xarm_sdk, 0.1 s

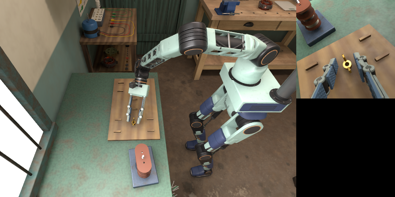R 570 122 47, 17 72 -67, 97 -25 -1, 41. Base. Camera 533 640 814, -4 -65 -76, -100 2 3
arm.set_servo_cartesian([570.2, 121.8, 47.3, -178.7, -47.8, 74.9])
arm.set_gripper_position(253)
base.move(0.0, 0.0, 0.0)

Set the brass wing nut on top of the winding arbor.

arm.set_servo_cartesian([570.9, 122.4, 37.3, -179.0, -47.8, 74.8])
base.move(-0.1, 0.0, 0.0)
